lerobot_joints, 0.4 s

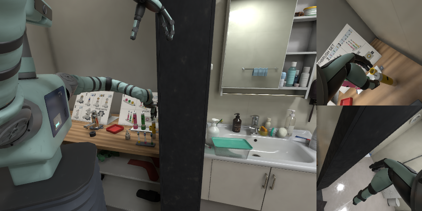R joints 138 69 -81 101 -111 115 -155, 380 -140 1459, 0 0 -100, 100 0 0, 81, tips 13 -10 103, 18 89 104, 3 90 105. L joints 59 67 -66 102 81 -111 145, 499 362 1012, 1 0 -100, -51 -86 0, 38, tips 13 -14 104, 20 -64 105, 5 -64 105. Torso joints 357. Base. Camera 269 -578 1406, 26 92 -30, 96 -28 -3
{"right_j1.pos": 137.9, "right_j2.pos": 69.2, "right_j3.pos": -80.8, "right_j4.pos": 101.3, "right_j5.pos": -111.5, "right_j6.pos": 114.9, "right_j7.pos": -155.2, "right_grip.pos": 100, "right_thumb_x.pos": 12.6, "right_thumb_y.pos": -10.3, "right_thumb_z.pos": 103.3, "right_index_x.pos": 17.8, "right_index_y.pos": 89.0, "right_index_z.pos": 104.3, "right_middle_x.pos": 3.4, "right_middle_y.pos": 89.6, "right_middle_z.pos": 105.3, "left_j1.pos": 58.6, "left_j2.pos": 66.8, "left_j3.pos": -65.9, "left_j4.pos": 101.8, "left_j5.pos": 81.3, "left_j6.pos": -110.5, "left_j7.pos": 145.4, "left_grip.pos": 47, "left_thumb_x.pos": 12.8, "left_thumb_y.pos": -14.1, "left_thumb_z.pos": 104.1, "left_index_x.pos": 20.3, "left_index_y.pos": -64.1, "left_index_z.pos": 105.1, "left_middle_x.pos": 5.1, "left_middle_y.pos": -64.3, "left_middle_z.pos": 104.8, "t1.pos": 356.6, "forward.pos": 0.0, "left.pos": 0.0, "turn_left.pos": 0.0}

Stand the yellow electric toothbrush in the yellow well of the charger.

{"right_j1.pos": 137.9, "right_j2.pos": 69.2, "right_j3.pos": -80.8, "right_j4.pos": 101.4, "right_j5.pos": -111.5, "right_j6.pos": 115.0, "right_j7.pos": -155.2, "right_grip.pos": 100, "right_thumb_x.pos": 12.6, "right_thumb_y.pos": -10.3, "right_thumb_z.pos": 103.3, "right_index_x.pos": 17.8, "right_index_y.pos": 89.0, "right_index_z.pos": 104.3, "right_middle_x.pos": 3.4, "right_middle_y.pos": 89.6, "right_middle_z.pos": 105.3, "left_j1.pos": 54.9, "left_j2.pos": 63.6, "left_j3.pos": -67.2, "left_j4.pos": 98.3, "left_j5.pos": 75.1, "left_j6.pos": -106.0, "left_j7.pos": 144.3, "left_grip.pos": 25, "left_thumb_x.pos": 12.8, "left_thumb_y.pos": -24.2, "left_thumb_z.pos": 104.1, "left_index_x.pos": 20.3, "left_index_y.pos": -54.0, "left_index_z.pos": 105.1, "left_middle_x.pos": 5.2, "left_middle_y.pos": -54.7, "left_middle_z.pos": 104.8, "t1.pos": 356.5, "forward.pos": 0.0, "left.pos": 0.1, "turn_left.pos": 0.0}
